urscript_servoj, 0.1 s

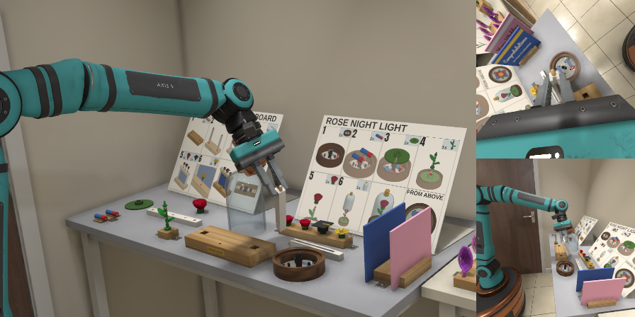R joints 5 5 99 -33 73 -60, 708 -169 187, 4 -52 -85, -90 35 -26, 17. Camera -245 -1061 595, 67 70 -25, 71 -70 -9
servoj([0.0808, 0.0828, 1.7320, -0.5741, 1.2776, -1.0517])
rq_move(215)

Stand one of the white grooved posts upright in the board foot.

servoj([-0.0772, 0.0958, 1.7504, -0.8245, 1.4410, -1.1321])
rq_move(255)
